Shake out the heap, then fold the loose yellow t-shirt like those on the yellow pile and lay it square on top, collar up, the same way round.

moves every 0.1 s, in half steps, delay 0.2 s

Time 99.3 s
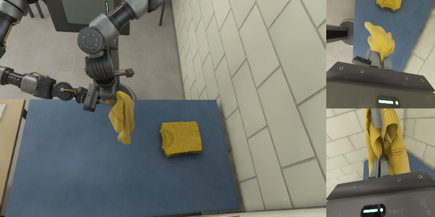C561 R486716364599514492492500400003e355696380 L485697359518598502509500400006e510606406

hold
hold
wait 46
L500500500500500500511
hold
hold
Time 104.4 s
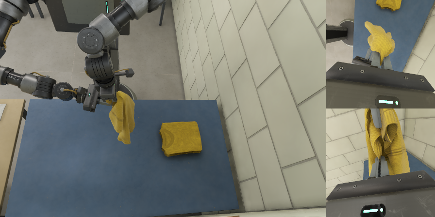C561 R486716364599514492492500400003e355696380 L485697359518598502509500400006e510606406

hold
hold
R501498502
L501498502500500500516
hold
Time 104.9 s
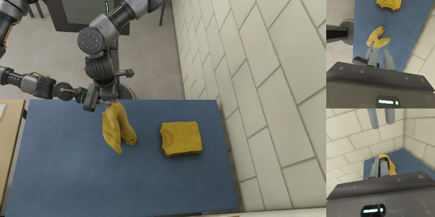C561 R486716364599514492492500400003e355696380 L485697359518598502509500400017e510606406

hold
hold
hold
hold
L500500500500500500517
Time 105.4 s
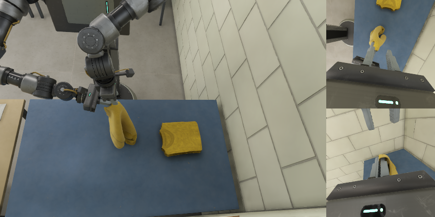C561 R486716365599514492492500400003e355696380 L485697359518598502509500400033e510606406

hold
hold
hold
L501498502500498500500
L506494501500492500500
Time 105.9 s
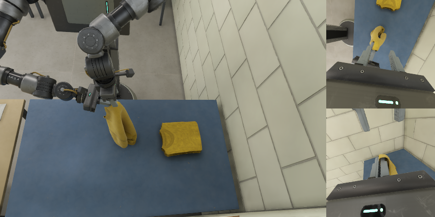C561 R486716365599514492492500400003e355696380 L485697359518598502509500400050e510606406

L513486501498488501500
L521478503498486501500
L529470504500484500500
L537464504500484500500
L544456504500484500500
